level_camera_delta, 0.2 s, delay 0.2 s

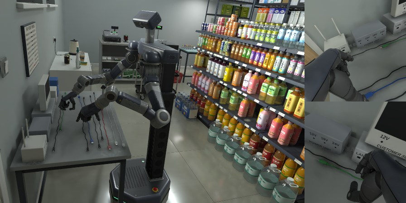R -515 674 1365, 11 94 -33, -95 0 -31, 10, tips 16 28 105, 18 62 105, 6 43 73, -10 40 65, -21 39 59. L -307 595 1120, -11 94 33, 95 0 31, 72, tips 15 12 123, 15 -106 124, 6 -44 74, -10 -40 66, -21 -39 60. Base. Camera 752, 4 37 93, 99 -10 0

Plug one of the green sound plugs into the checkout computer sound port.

R487537419499500500501t501501502i500504503m500500502r500500501l500500501 L500500500500500500499t500500500i500500500m500500500r500500500l500500500 B500500500
